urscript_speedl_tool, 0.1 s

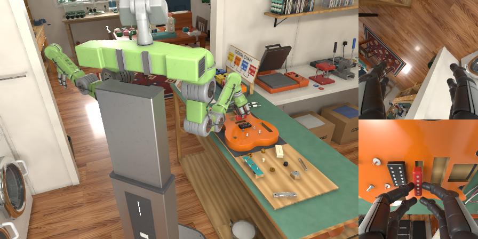R 347 851 1415, 32 94 11, -34 1 94, 13, tips 19 -14 146, 18 14 146, -18 10 147, -18 -10 147. L -733 661 1650, 0 84 54, -54 45 -71, 126, tips 18 74 147, 18 -74 147, -18 -74 147, -18 74 147. Base. Camera 966, -3 52 85, 100 5 0

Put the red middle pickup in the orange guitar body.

speedl(in_tool([0.008, 0.007, 0.018, 0.00, 0.00, 0.00]), a=5) # right
rq_move(255) # right
set_thumb([0.000, 0.000, 0.000]) # right
set_index([0.000, 0.000, 0.000]) # right
set_middle([0.000, 0.000, 0.000]) # right
set_ring([0.000, 0.000, 0.000]) # right
speedl(in_tool([0.000, 0.000, 0.000, 0.00, 0.00, 0.00]), a=5) # left
rq_move(0) # left
set_thumb([0.000, 0.000, 0.000]) # left
set_index([0.000, 0.000, 0.000]) # left
set_middle([0.000, 0.000, 0.000]) # left
set_ring([0.000, 0.000, 0.000]) # left
set_base([0.000, 0.000, 0.00])
